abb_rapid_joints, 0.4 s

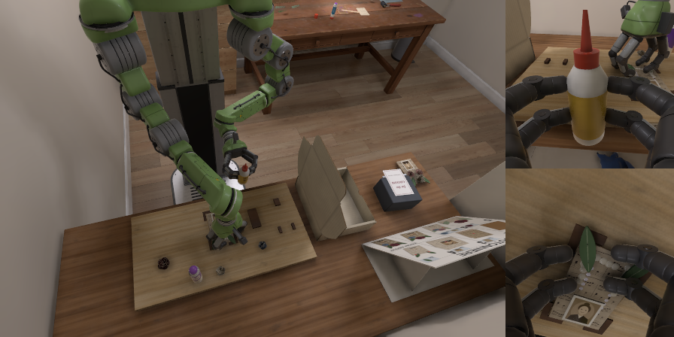R joints -23 14 54 33 135 128 -138, 557 7 26, 0 0 -100, 43 -90 0, 34, tips 18 -23 131, 18 27 130, -18 21 130, -18 -21 130. L joints -64 -54 23 120 78 80 -26, 378 109 95, 98 6 -17, 6 -100 0, 31, tips 19 21 131, 18 -26 130, -18 -25 131, -18 23 131. Torso joints 674. Base. Camera 879 -49 899, -53 20 -82, 28 96 6
T_ROB_R: MoveAbsJ [-23.1,14.5,54.1,33.3,134.5,127.6,-137.6], vmax, fine, tool0;
T_ROB_R: g_MoveTo 33.9;
T_ROB_R: Set_thumb [18.4,-22.7,130.7];
T_ROB_R: Set_index [18.4,27.2,130.1];
T_ROB_R: Set_middle [-18.4,21.2,130.1];
T_ROB_R: Set_ring [-18.4,-21.4,130.1];
T_ROB_L: MoveAbsJ [-64.0,-53.8,23.2,120.0,77.8,79.8,-26.2], vmax, fine, tool0;
T_ROB_L: g_MoveTo 31.2;
T_ROB_L: Set_thumb [18.6,20.9,131.5];
T_ROB_L: Set_index [18.4,-26.3,130.0];
T_ROB_L: Set_middle [-18.4,-24.6,130.6];
T_ROB_L: Set_ring [-18.4,22.5,130.9];
Set_torso [674.3];
Set_base [0.0,0.0,0.0];

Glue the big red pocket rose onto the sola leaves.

T_ROB_R: MoveAbsJ [-20.2,2.8,63.3,43.1,130.4,127.9,-134.7], vmax, fine, tool0;
T_ROB_R: g_MoveTo 28.3;
T_ROB_R: Set_thumb [18.4,-23.1,130.7];
T_ROB_R: Set_index [18.4,22.1,130.6];
T_ROB_R: Set_middle [-18.4,21.2,130.6];
T_ROB_R: Set_ring [-18.4,-21.9,130.3];
T_ROB_L: MoveAbsJ [-64.2,-53.8,23.2,120.1,77.8,80.0,-26.3], vmax, fine, tool0;
T_ROB_L: g_MoveTo 16.7;
T_ROB_L: Set_thumb [18.4,10.2,126.2];
T_ROB_L: Set_index [19.4,-13.4,124.3];
T_ROB_L: Set_middle [-17.4,-13.6,126.6];
T_ROB_L: Set_ring [-17.4,14.5,127.9];
Set_base [0.0,-0.1,0.0];
